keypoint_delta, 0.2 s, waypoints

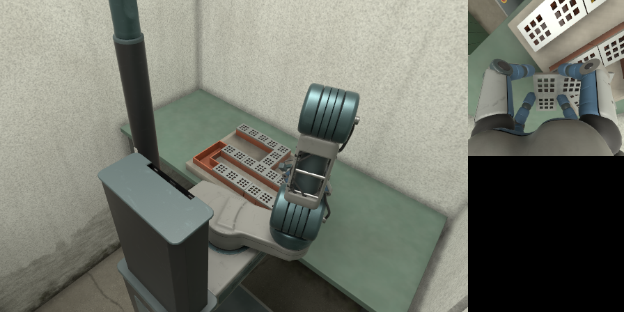R 276 761 700, 1 100 0, 49 0 87, 67, tips 0 -41 156, 43 0 156, 0 45 157, -43 0 156. Base. Camera 857, 4 66 75, 100 -6 0

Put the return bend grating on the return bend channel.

R444500532496500520500500481t500503499i489502497m500485496r511502497 B500500500
